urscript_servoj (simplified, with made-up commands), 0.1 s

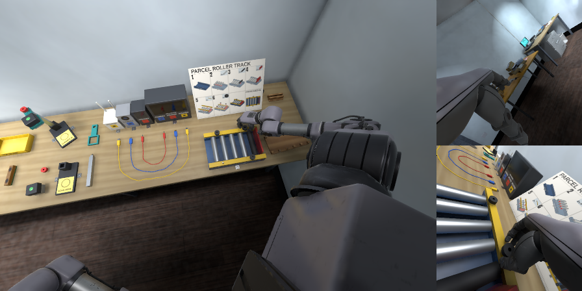R joints -37 46 96 33 -21 14, 284 -516 77, 0 0 -100, 100 -1 0, 32, tips 15 23 124, 23 71 125, 5 70 125, -11 40 65, -27 37 60. L joints 20 10 80 -54 -109 75, 436 495 297, -26 37 -89, 11 -91 -41, 96, tips 15 12 123, 26 -105 124, 5 -106 125, -16 -106 122, -40 -102 103. Torso joints 636. Base. Head -60 68. Camera 188 -49 924, 19 -32 -93, -87 -50 0
right: servoj([-0.6469, 0.8000, 1.6755, 0.5741, -0.3623, 0.2464])
right: rq_move(170)
right: set_thumb([0.015, 0.023, 0.124])
right: set_index([0.023, 0.071, 0.125])
right: set_middle([0.005, 0.070, 0.125])
right: set_ring([-0.011, 0.040, 0.065])
right: set_little([-0.027, 0.037, 0.060])
left: servoj([0.3503, 0.1761, 1.3939, -0.9496, -1.8989, 1.3172])
left: rq_move(0)
left: set_thumb([0.015, 0.012, 0.123])
left: set_index([0.026, -0.105, 0.124])
left: set_middle([0.005, -0.106, 0.125])
left: set_ring([-0.016, -0.106, 0.122])
left: set_little([-0.040, -0.102, 0.103])
set_torso([0.636])
set_base([0.000, 0.000, 0.0000])
set_head([-1.0467, 1.1863])

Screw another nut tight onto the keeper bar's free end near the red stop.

right: servoj([-0.6292, 0.9109, 1.6650, 1.1286, -0.3784, -0.3821])
right: rq_move(169)
right: set_thumb([0.015, 0.024, 0.125])
right: set_index([0.022, 0.070, 0.125])
right: set_ring([-0.011, 0.040, 0.066])
right: set_little([-0.027, 0.037, 0.059])
set_base([0.000, 0.000, -0.0001])
